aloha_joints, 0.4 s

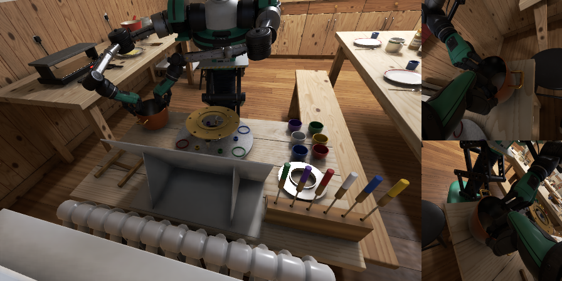R joints 73 69 -69 77 115 -97 -113, 449 -390 787, -1 -1 -100, -50 87 0, 0, tips 16 37 122, 26 50 125, 6 50 124, -10 40 60, -21 40 54. L joints 92 -7 -99 88 54 -54 47, 381 -270 790, 0 0 -100, -50 87 0, 0, tips 16 -37 123, 26 -49 123, 7 -50 124, -10 -40 63, -21 -39 56. Torso joints 178. Base. Camera 1156 61 1261, -73 -12 -67, -9 99 -7
[1.605, -0.128, -1.724, 1.535, 0.943, -0.939, 0.815, 0.00, 0.016, -0.037, 0.123, 0.026, -0.049, 0.123, 0.007, -0.050, 0.124, -0.010, -0.040, 0.063, -0.021, -0.039, 0.056, 1.280, 1.199, -1.210, 1.347, 2.010, -1.694, -1.972, 0.00, 0.016, 0.037, 0.122, 0.026, 0.050, 0.125, 0.006, 0.050, 0.124, -0.010, 0.040, 0.060, -0.021, 0.040, 0.054, 0.178, 0.000, 0.000, 0.000]

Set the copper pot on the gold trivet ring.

[1.637, -0.071, -1.555, 1.622, 1.012, -1.096, 0.742, 0.00, 0.019, -0.068, 0.107, 0.020, -0.036, 0.118, 0.004, -0.033, 0.114, -0.010, -0.040, 0.059, -0.021, -0.039, 0.053, 1.409, 1.214, -1.190, 1.411, 2.053, -1.795, -1.846, 0.00, 0.019, 0.067, 0.107, 0.019, 0.034, 0.116, 0.005, 0.036, 0.115, -0.010, 0.041, 0.057, -0.021, 0.040, 0.053, 0.178, 0.000, 0.000, 0.000]
